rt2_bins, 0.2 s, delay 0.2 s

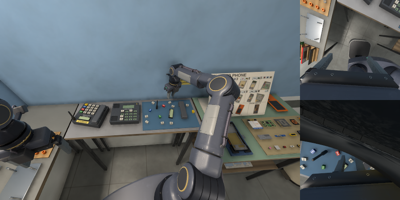R 589 -395 86, 7 2 -100, 20 -98 0, 30. L 300 231 290, 0 0 -100, 0 -100 0, 110. Base. Camera 48 -30 704, 65 -25 -72, -35 -93 0

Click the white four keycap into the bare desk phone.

0 128 129 123 128 128 128 186 128 128 128 128 128 128 0 128 128 128
